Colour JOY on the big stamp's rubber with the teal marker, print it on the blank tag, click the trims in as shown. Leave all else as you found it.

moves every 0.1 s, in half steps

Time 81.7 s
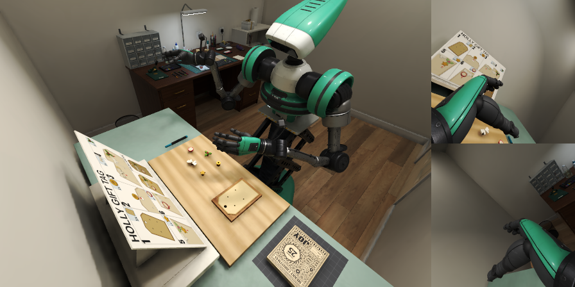C542 R440586509412511454453498588096t515488623i521606624m504606625r487607622l472604602e523659530 L511617396420502560557536574096t515512623i521394624m504394625r487393622l472396602e638662402

hold
R502492501e503500472 L502492501e502492496
R503478504e511494428 L502478501e504476491
R504462502e519476398 L502460501499500502500e505456489
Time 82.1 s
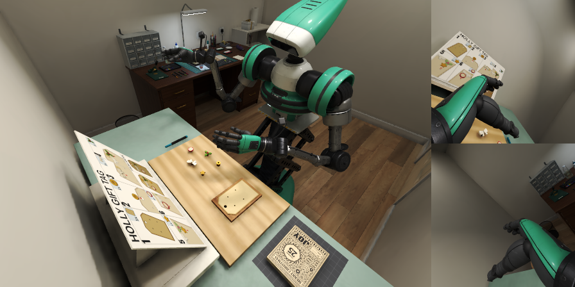C542 R440583509412511453453498588096t515488623i521606624m504606625r487607622l472604602e523659523 L511614396420502560557536574096t515512623i521394624m504394625r487393622l472396602e638661401

R503450499499500502500e521456394 L503448499e505448489
R503446499e518446406 L502446501e502448492
R500454500e518444424 L500454500e503450495
R497460501e521444435 L498460499e504450496
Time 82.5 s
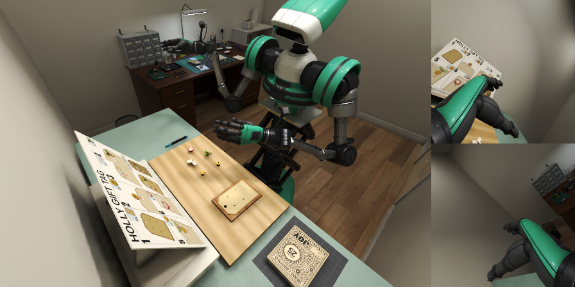C542 R440573509412510453453498588096t515488623i521606624m504606625r487607622l472604602e526648504 L511604396420502560556537574096t515512623i521394624m504394625r487393622l472396602e638650399

R496462498e524442438 L498462499e505450494
R498466499501500498500e527440435 L500466500e509448491
R498478499e539442439 L501478498e513446487
R499492497e531462451 L500492500501500498500e510466489
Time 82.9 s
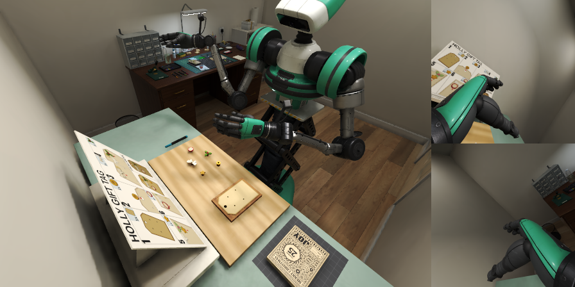C542 R440566509412511453453498588096t515488623i521606624m504606625r487607622l472604602e532635490 L511597396420502560557537574096t515512623i521394624m504394625r487393622l472396602e640639397

Re515486474 L498500499
L498504499
hold
hold
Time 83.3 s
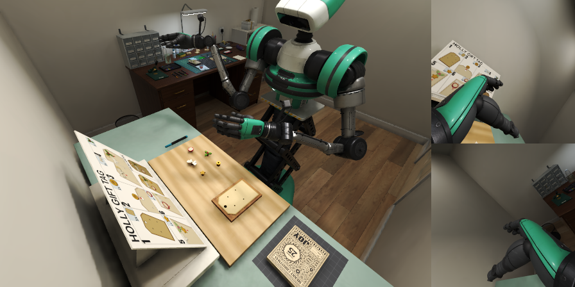C542 R440567509412511453453498588096t515488623i521606624m504606625r487607622l472604602e534634487 L511598396420502560557536574096t515512623i521394624m504394625r487393622l472396602e641637396

B500501502
B500504514
B499509531
B499513547
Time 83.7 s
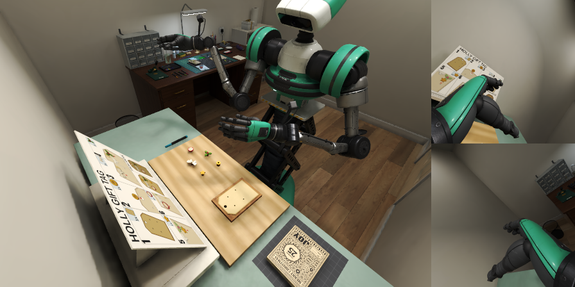C542 R439567498415511448447499585096t515488623i521606624m504606625r487607622l472604602e535634483 L517597390417503555552536577096t515512623i521394624m504394625r487393622l472396602e645637397

B499515555
B499515555
B499513546
B499508529
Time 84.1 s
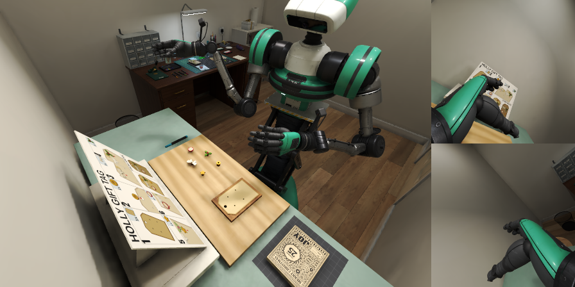C542 R444566468424511436436498577096t515488623i521606624m504606625r487607622l472604602e540634468 L537598373409502542540536584096t515512623i521394624m504394625r487393622l472396602e662637400

hold
hold
hold
hold
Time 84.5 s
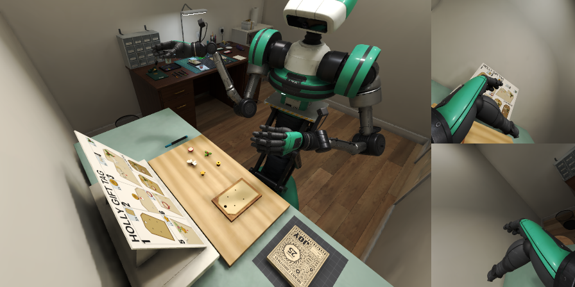C542 R443567468424511436435499576096t515488623i521606624m504606625r487607622l472604602e540634467 L537597373409503542540536585096t515512623i521394624m504394625r487393622l472396602e664637401

hold
hold
hold
hold
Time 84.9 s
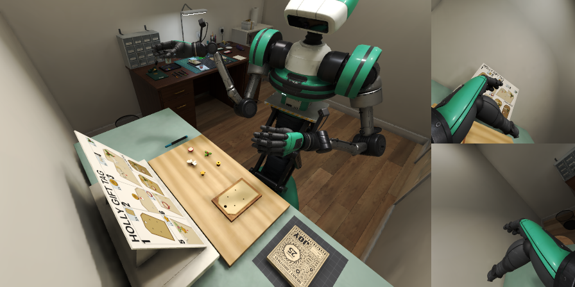C542 R444566468424511436435498576096t515488623i521606624m504606625r487607622l472604602e540634467 L538597373409502541540536585096t515512623i521394624m504394625r487393622l472396602e664637401

hold
Ri499500500m500496500
Ri497500500m500476497r500484501l500495502
Ri496500500m501450480r500456492l502471507
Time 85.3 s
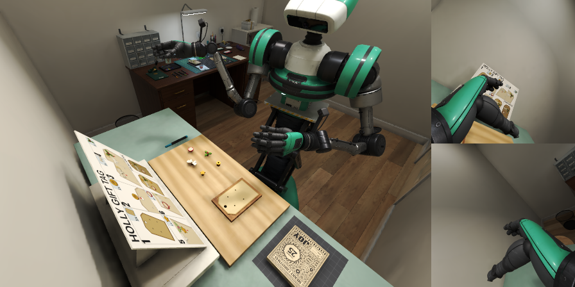C542 R443566468424511436435498576094t515488623i519606624m504589624r487596623l472600604e540634467 L537597373409502542540536585096t515512623i521394624m504394625r487393622l472396602e664637401

Ri495500500m502446456r502439465l506443491
Rm502468457r503454448l507443463
Rm501489475l504469455
Rr501497482l500493469
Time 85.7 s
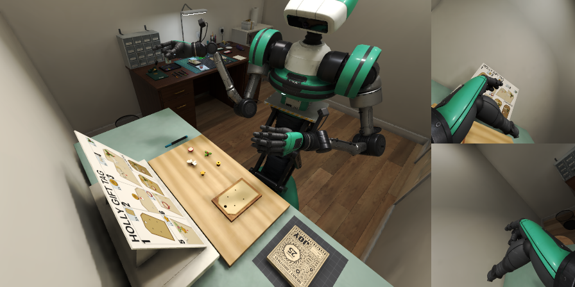C542 R443566468424511436435498576072t515488623i515605624m506544578r490539571l478538567e540634467 L537597373409502542540536585096t515512623i521394624m504394625r487393622l472396602e664637401

Rm500499495l500500490
Rr500501496l501501495
Rr500501496
Rr500500498l501500498 Li499500500m500507500r500502500
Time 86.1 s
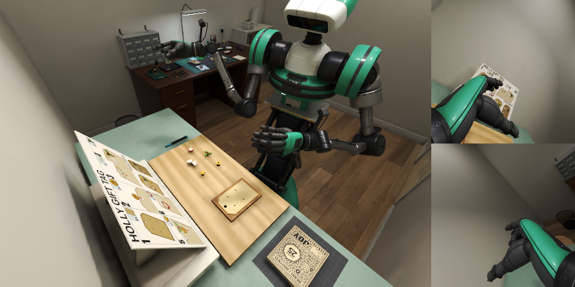C542 R443566468424511436435498576072t515488623i515605624m506544574r490540567l479539560e540634467 L537597373409502542540536585096t515512623i521394624m504394625r487393622l472396602e664637401

Rr500500499 Li497500500m500533494r500520501l501508504
Li495500500m501555473r501551487l503537506
Lm502549457r502561457l507561486
Rl500501500 Li497500500m502526462r502540448l506552460
